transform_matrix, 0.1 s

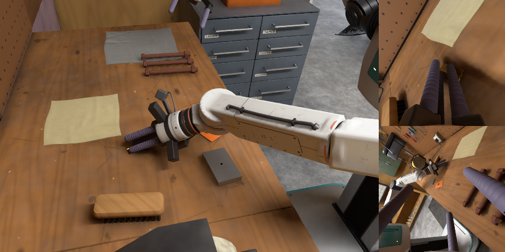R 597 -413 195, 44 84 -32, 87 -49 -8, 116. L 835 -16 20, 80 -31 -52, -56 -71 -43, 19. Camera 836 569 569, -19 -74 -65, -97 22 2
right matrix: 0.228 0.867 0.443 0.597 0.240 -0.491 0.837 -0.413 0.944 -0.085 -0.320 0.195; gripper: 0.116
left matrix: 0.241 -0.556 0.795 0.835 -0.629 -0.714 -0.308 -0.016 0.739 -0.426 -0.522 0.020; gripper: 0.019

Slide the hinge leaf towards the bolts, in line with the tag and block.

right matrix: 0.228 0.867 0.443 0.599 0.240 -0.491 0.837 -0.413 0.943 -0.084 -0.321 0.195
left matrix: 0.250 -0.570 0.782 0.828 -0.637 -0.705 -0.311 -0.023 0.729 -0.421 -0.540 0.010
